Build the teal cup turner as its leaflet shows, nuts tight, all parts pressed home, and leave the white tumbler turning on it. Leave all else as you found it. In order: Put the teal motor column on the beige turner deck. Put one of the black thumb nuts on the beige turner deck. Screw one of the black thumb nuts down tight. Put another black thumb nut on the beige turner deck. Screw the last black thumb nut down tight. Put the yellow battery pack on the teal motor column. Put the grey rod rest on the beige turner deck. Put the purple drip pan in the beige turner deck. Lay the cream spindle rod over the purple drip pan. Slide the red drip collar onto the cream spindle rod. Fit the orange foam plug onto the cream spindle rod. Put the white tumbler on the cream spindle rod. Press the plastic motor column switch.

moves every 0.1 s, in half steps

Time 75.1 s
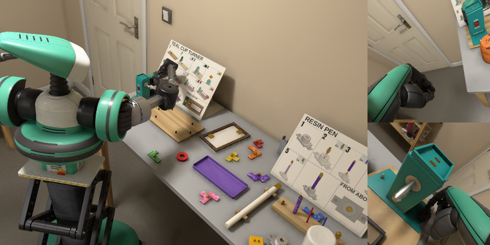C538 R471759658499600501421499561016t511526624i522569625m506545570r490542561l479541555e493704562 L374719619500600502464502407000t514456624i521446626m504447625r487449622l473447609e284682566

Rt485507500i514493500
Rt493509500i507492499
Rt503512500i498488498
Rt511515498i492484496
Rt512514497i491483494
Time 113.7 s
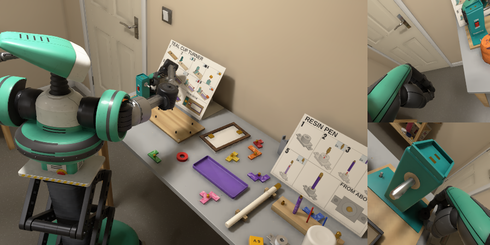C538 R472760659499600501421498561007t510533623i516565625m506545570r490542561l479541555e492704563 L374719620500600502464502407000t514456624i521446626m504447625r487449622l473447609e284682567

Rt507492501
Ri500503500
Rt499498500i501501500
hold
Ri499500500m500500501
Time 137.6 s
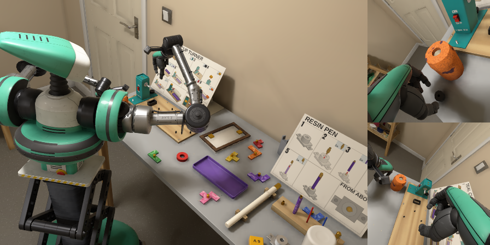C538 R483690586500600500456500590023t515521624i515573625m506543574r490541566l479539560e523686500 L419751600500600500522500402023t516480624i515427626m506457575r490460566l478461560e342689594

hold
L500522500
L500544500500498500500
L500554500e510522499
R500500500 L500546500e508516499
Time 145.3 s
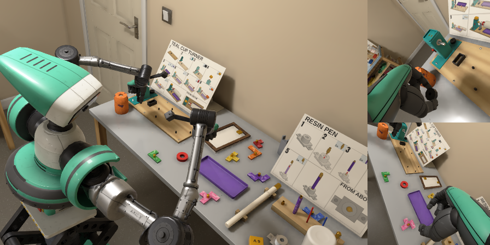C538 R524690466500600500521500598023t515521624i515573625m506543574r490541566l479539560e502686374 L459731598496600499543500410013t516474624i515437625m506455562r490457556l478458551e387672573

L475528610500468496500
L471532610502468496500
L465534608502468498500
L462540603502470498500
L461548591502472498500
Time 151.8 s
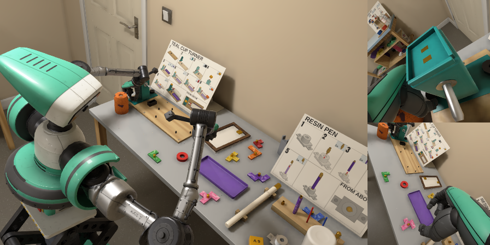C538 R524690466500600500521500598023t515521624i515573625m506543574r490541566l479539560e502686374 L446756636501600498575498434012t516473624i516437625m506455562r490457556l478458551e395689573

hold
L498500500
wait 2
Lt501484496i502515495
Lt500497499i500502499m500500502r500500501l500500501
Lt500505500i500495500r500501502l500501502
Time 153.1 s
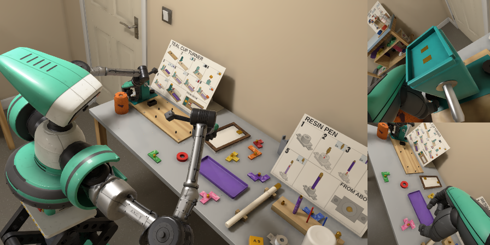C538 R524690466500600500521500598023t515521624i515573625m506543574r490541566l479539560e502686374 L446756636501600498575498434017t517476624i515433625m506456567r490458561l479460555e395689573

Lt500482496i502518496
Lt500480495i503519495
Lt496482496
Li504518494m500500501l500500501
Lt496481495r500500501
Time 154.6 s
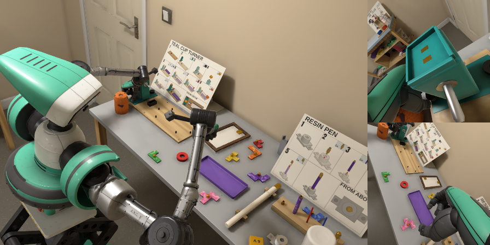C538 R524690466500600500521500598023t515521624i515573625m506543574r490541566l479539560e502686374 L446756636501600498575498434007t499470624i532440625m506456569r490458562l479460556e395689573

Lt512508500i489492500
Lt517507500i485493500
Lt514503500i488498500
Lt507495499i494506499
Lt502485497i500516497
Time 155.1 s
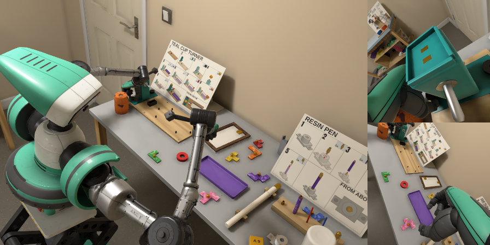C538 R524690466500600500521500598023t515521624i515573625m506543574r490541566l479539560e502686374 L446756636501600498575498434015t517475624i515435625m506456569r490458562l479460556e395689573

Lt501480495i502520495
Lt497481495i503518494
Li503518494
Lt497481495i504518493
Lt497480495i504518493
Lt498479495i505519493
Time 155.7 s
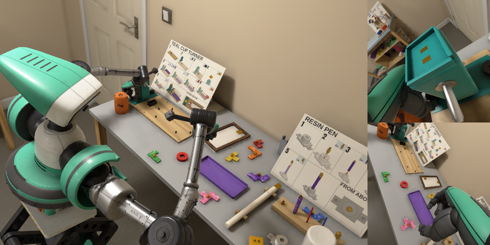C538 R524690466500600500521500598023t515521624i515573625m506543574r490541566l479539560e502686374 L446756636501600498575498434012t511474624i519438625m506456569r490458562l479460556e395689573

Lt499478495
Lt501477496i501519494
Lt503478496i498520494
Lt505479496
Lt497498500i502502500
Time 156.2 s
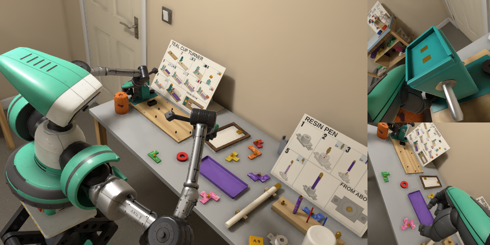C538 R524690466500600500521500598023t515521624i515573625m506543574r490541566l479539560e502686374 L446756636501600498575498434002t502467624i530443625m506456569r490458562l479460556e395689573

Lt496502500i503498500
Lt497503500i503497500
Lt501505500i499494500
Lt509508500i492492500
Lt515508500i485492500
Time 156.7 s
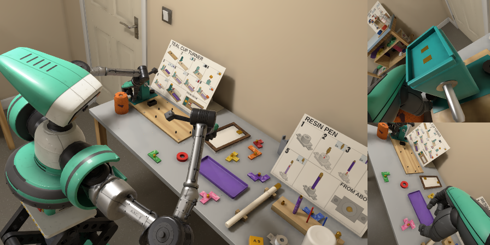C538 R524690466500600500521500598023t515521624i515573625m506543574r490541566l479539560e502686374 L446756636501600498575498434013t505474624i527435626m506456569r490458562l479460556e395689573

Lt516505500i486495500
Lt510498499i492503499
Lt504488498i498512497
Lt501481496i502519495
Lt497481496i503518495
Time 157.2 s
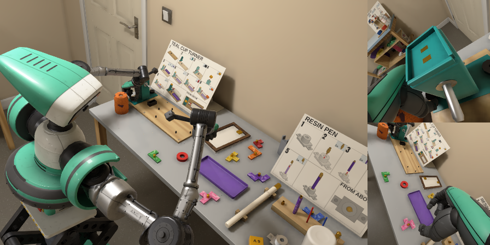C538 R524690466500600500521500598023t515521624i515573625m506543574r490541566l479539560e502686374 L446756636501600498575498434012t516474624i516437625m506456569r490458562l479460556e395689573

hold
Lt497482495i503518494
Lt498481495
Lt498480495i503519493
Lt498479495i503519493
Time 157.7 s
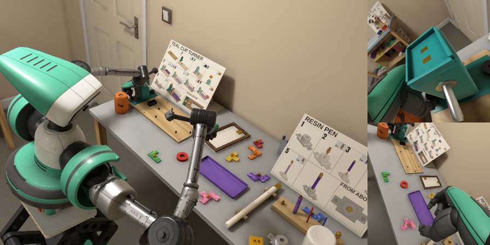C538 R524690466500600500521500598023t515521624i515573625m506543574r490541566l479539560e502686374 L446756636501600498575498434011t511473624i520438625m506456569r490458562l479460556e395689573

Lt499478495i503519493
Lt501477496i501520494
hold
Lt496496500i504503500
Lt495499500i503500500
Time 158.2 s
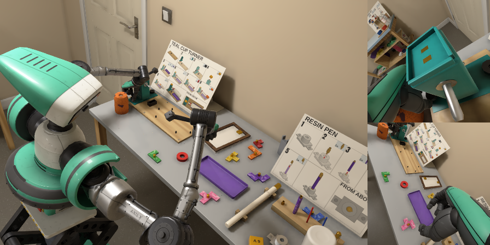C538 R524690466500600500521500598023t515521624i515573625m506543574r490541566l479539560e502686374 L446756636501600498575498434005t502469625i530442626m506456569r490458562l479460556e395689573

Lt495501499i504498499
Lt499502499i501497499
Lt506506500i495493500
Lt513508500i488492500
Lt516507500i484494500
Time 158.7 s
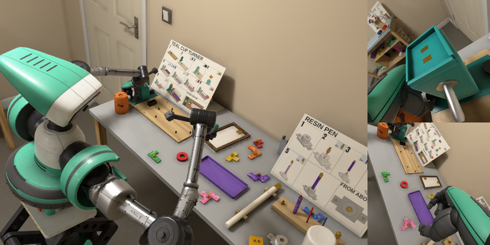C538 R524690466500600500521500598023t515521624i515573625m506543574r490541566l479539560e502686374 L446756636501600498575498434015t508475624i523433625m506456569r490458562l479460556e395689573

Lt512502500i489499500
Lt506493499i496508499
Lt502483497i501517497
Lt501480495i502519495
Lt497482495i503518494
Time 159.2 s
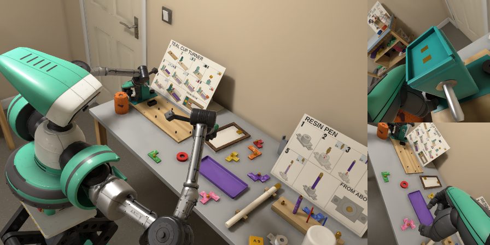C538 R524690466500600500521500598023t515521624i515573625m506543574r490541566l479539560e502686374 L446756636501600498575498434012t517474624i515437625m506456569r490458562l479460556e395689573

L500500502t497482495i504518494
Lt496481495
Lt498480495i504518493
Lt500479495i503519493
Lt501478495
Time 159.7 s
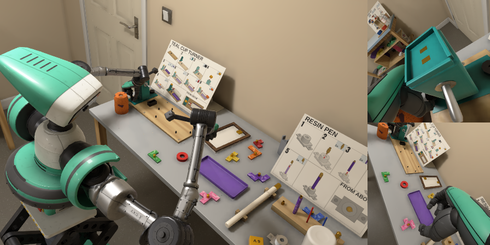C538 R524690466500600500521500598023t515521624i515573625m506543574r490541566l479539560e502686374 L446756636501600498575498434009t507472624i523439625m506456569r490458562l479460556e395689573

Lt503478496i500519494
Lt504478496
Li497518494
Lt497498500i503500500
L498500500t496502500i504497500
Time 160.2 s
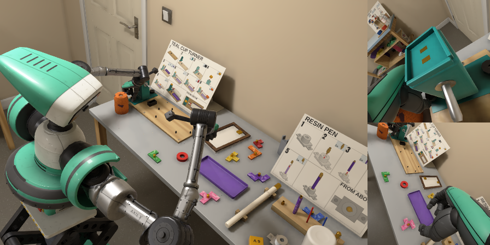C538 R524690466500600500521500598023t515521624i515573625m506543574r490541566l479539560e502686374 L446756636501600498575498434004t500468624i530443625m506456569r490458562l479460556e395689573

Lt497503500i503496500
Lt503505500i498494500
Lt511508500i491492500
Lt516508500i485493500
Lt514504500i487497500
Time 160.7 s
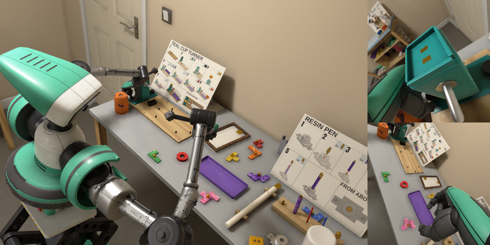C538 R524690466500600500521500598023t515521624i515573625m506543574r490541566l479539560e502686374 L446756636501600498575498434017t512477624i520433625m506456569r490458562l479460556e395689573

Lt509496499i493504499
Lt503486497i499514497
Lt501480496i502519495
Lt497481496i503518495
hold
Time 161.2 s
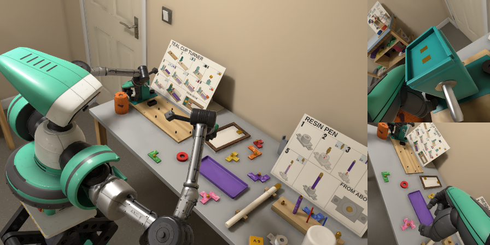C538 R524690466500600500521500598023t515521624i515573625m506543574r490541566l479539560e502686374 L446756636501600498575498434012t515474624i516437625m506456569r490458562l479460556e395689573

Lt498481495i504518494
Lt498480495
Lt498479495i504519493
Lt499478495
Lt500478495i502520493
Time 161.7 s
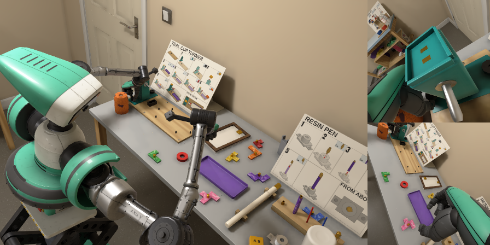C538 R524690466500600500521500598023t515521624i515573625m506543574r490541566l479539560e502686374 L446756636501600498575498434010t508472624i523439625m506456569r490458562l479460556e395689573

Lt502477496
Li497519494
Lt496496500i502502500
Lt496500500i504499500
Lt496501500i504498500
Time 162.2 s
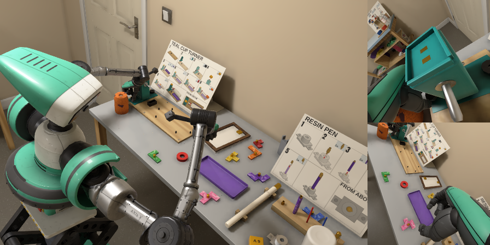C538 R524690466500600500521500598023t515521624i515573625m506543574r490541566l479539560e502686374 L446756636501600498575498434005t500469625i530442625m506456569r490458562l479460556e395689573

Lt500503500i500496500
Lt507507500i493493500
Lt514508500i486492500
Lt516506499i485494500
Lt511500499i490501500
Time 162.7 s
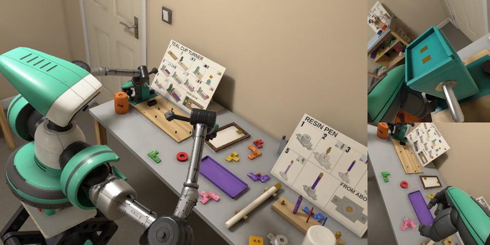C538 R524690466500600500521500598023t515521624i515573625m506543574r490541566l479539560e502686374 L446756636501600498575498434018t514477624i517432625m506456569r490458562l479460556e395689573

Lt505490498i497510498
Lt502482497i502518496
Lt501480496i503518495
Lt497482495i503518494
Lt497482495
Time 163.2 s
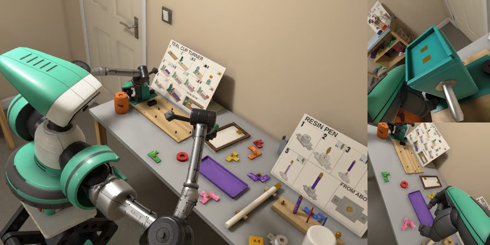C538 R524690466500600500521500598023t515521624i515573625m506543574r490541566l479539560e502686374 L446756636501600498575498434012t515473624i516437625m506456569r490458562l479460556e395689573

Lt497481494i504518493
Lt498480494
Lt498479495i504519494
Lt500478496i503519494
Lt501478496
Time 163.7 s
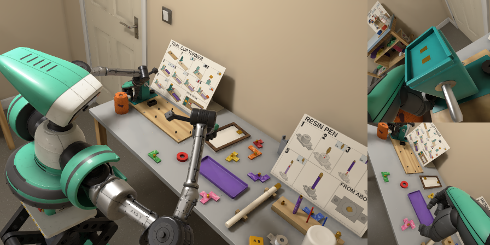C538 R524690466500600500521500598023t515521624i515573625m506543574r490541566l479539560e502686374 L446756636501600498575498434008t506471624i525440626m506456569r490458562l479460556e395689573

Lt503478496i498519494
Lt506479496
Lt496499500i504501500
Lt495501500i505498500
Lt497502499i504497499
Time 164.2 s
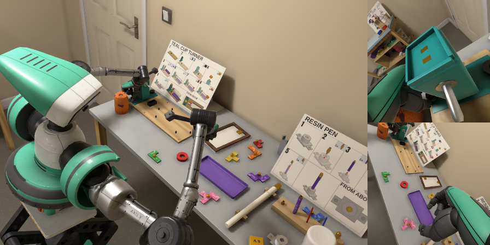C538 R524690466500600500521500598023t515521624i515573625m506543574r490541566l479539560e502686374 L446756636501600498575498434005t499469624i531441626m506456569r490458562l479460556e395689573

Lt504506500i497493500
Lt512508500i489492500
Lt516507500i484493500
Lt513503499i488498499
Lt508494499i495506499
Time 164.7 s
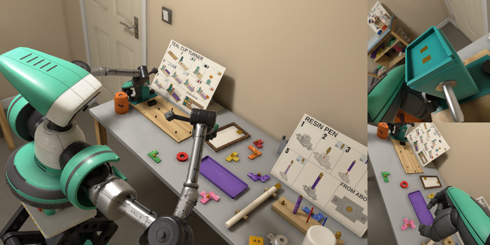C538 R524690466500600500521500598023t515521624i515573625m506543574r490541566l479539560e502686374 L446756636501600498575498434018t515477624i516433625m506456569r490458562l479460556e395689573

L500500500t503485497i501515497
Lt501480496i502519495
Lt497481495i502518494
Li503518494
Lt497481495i504518494
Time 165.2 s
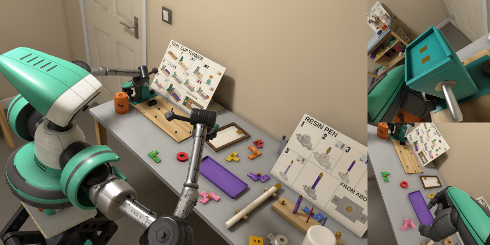C538 R524690466500600500521500598023t515521624i515573625m506543574r490541566l479539560e502686374 L446756636501600498575498434012t514474624i516437625m506456569r490458562l479460556e395689573

Lt498480495i505519494
Lt498479495
Lt499478495i502519493
Lt501477495i500519493
Lt503477496i499520494
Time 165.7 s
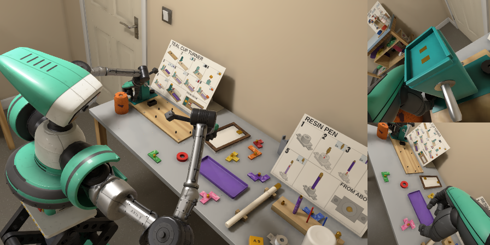C538 R524690466500600500521500598023t515521624i515573625m506543574r490541566l479539560e502686374 L446756636501600498575498434008t505470624i526440625m506456569r490458562l479460556e395689573

Lt504478496
Lt497497500i503502500
Lt496501500i504498500
Lt497502500
Lt501504500i499495500
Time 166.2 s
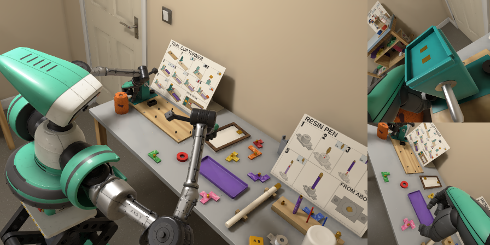C538 R524690466500600500521500598023t515521624i515573625m506543574r490541566l479539560e502686374 L446757636501600498575498434006t499469624i532441626m506456569r490458562l479460556e395689573

Lt509507500i492492500
Lt515508500i486492500
Lt515506500i486495500
Lt510498499i492503499
Lt504488497i498512497
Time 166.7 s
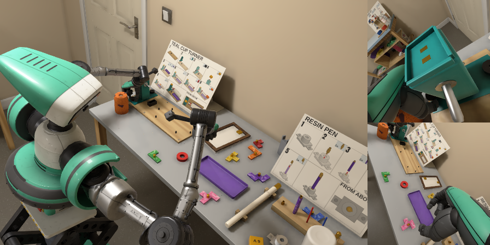C538 R524690466500600500521500598023t515521624i515573625m506543574r490541566l479539560e502686374 L446757636501600498575498434015t517476624i516435625m506456569r490458562l479460556e395689573

Lt502481496i502519495
Lt497482496i503518495
Lt497482496
Lt497482495i503518494
Lt498481495i503518494
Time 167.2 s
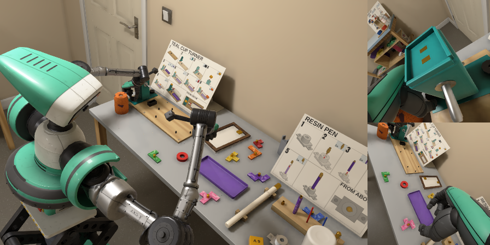C538 R524690466500600500521500598023t515521624i515573625m506543574r490541566l479539560e502686374 L446756636501600498575498434012t513474624i517438625m506456569r490458562l479460556e395689573

Lt498480495i503518493
Lt499479495i504519493
Lt500478495
Lt501477496i500519494
Li496519494
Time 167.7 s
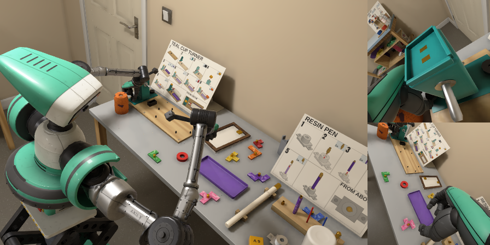C538 R524690466500600500521500598023t515521624i515573625m506543574r490541566l479539560e502686374 L446756636501600498575498434006t504470624i527441625m506456569r490458562l479460556e395689573

Lt497496500i503502500
Lt496499500i504500500
Lt496500500i505498500
Lt499502500i502496500
Lt506506500i495493500
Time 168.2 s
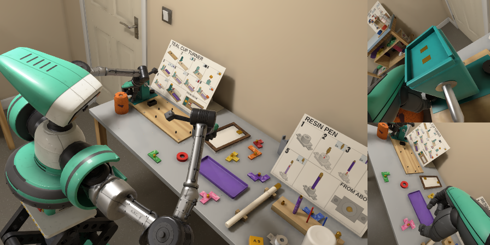C538 R524690466500600500521500598023t515521624i515573625m506543574r490541566l479539560e502686374 L446757636501600498575498434007t499470624i532439626m506456569r490458562l479460556e395689573

Lt513508500i487492500
Lt516507500i484494500
Lt512502499i489499499
Lt506492498i496508498
Lt502483496i501517496
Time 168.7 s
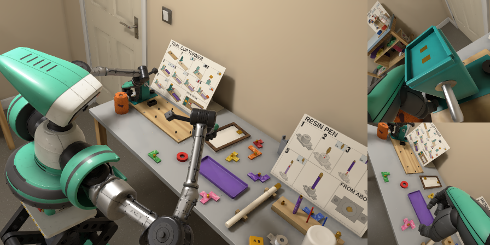C538 R524690466500600500521500598023t515521624i515573625m506543574r490541566l479539560e502686374 L446757636501600498575498434016t516476624i515435625m506456569r490458562l479460556e395689573

Lt501480495i502519495
Lt497482496i503518495
Lt497481495i504518494
Li504518494
Lt498479495i504519493
